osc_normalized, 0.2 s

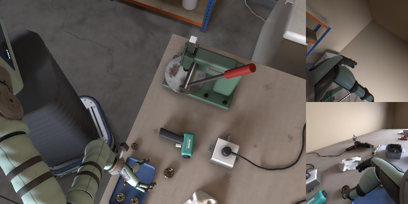R 320 -483 133, 79 -5 -62, -15 -98 -12, 67, tips 13 0 104, 17 79 106, 4 79 105. L 333 12 792, 30 -95 3, -95 -30 13, 81, tips 13 10 103, 18 -89 104, 3 -89 105. Camera 281 -597 1230, 13 30 -95, 92 -40 0

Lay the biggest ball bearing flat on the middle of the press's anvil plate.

[-0.002, -0.016, -0.152, -0.076, 0.083, -0.095, -0.67, 0.000, 0.000, 0.000, 0.000, 0.000, 0.000, 0.000, 0.000, 0.000, 0.000, 0.000, 0.000, 0.000, 0.000, 0.000, -1.00, 0.000, 0.000, 0.000, 0.000, 0.000, 0.000, 0.000, 0.000, 0.000]
